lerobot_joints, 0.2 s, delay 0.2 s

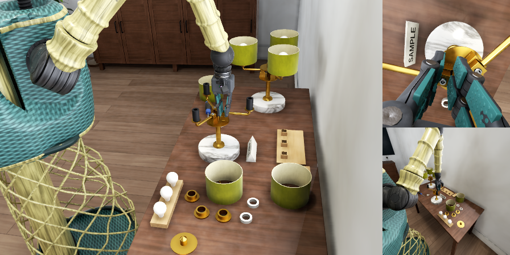R joints 140 14 1 118 -30 -24 152, 639 -297 222, 0 0 -100, -72 69 0, 16. Torso joints 689. Base. Camera 0 -1370 937, 35 77 -53, 89 -46 -7
{"j1.pos": 140.1, "j2.pos": 14.5, "j3.pos": 0.8, "j4.pos": 118.1, "j5.pos": -29.5, "j6.pos": -24.1, "j7.pos": 152.1, "grip.pos": 14, "t1.pos": 688.5, "forward.pos": 0.0, "left.pos": 0.0, "turn_left.pos": 0.0}

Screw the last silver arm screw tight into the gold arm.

{"j1.pos": 139.4, "j2.pos": 19.8, "j3.pos": 4.3, "j4.pos": 116.8, "j5.pos": -41.1, "j6.pos": -28.1, "j7.pos": 129.0, "grip.pos": 14, "t1.pos": 688.4, "forward.pos": 0.1, "left.pos": 0.0, "turn_left.pos": 0.0}
